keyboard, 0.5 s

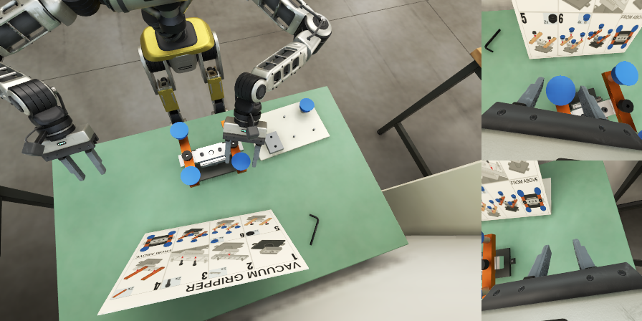R -378 575 160, 19 82 -54, -94 0 -34, 43. L 23 601 208, -8 80 -60, -99 1 14, 68. Base. Camera 762, 3 94 33, 100 -4 0

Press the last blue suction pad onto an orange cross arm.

L> d53 r16 w54 i6 q14 j3
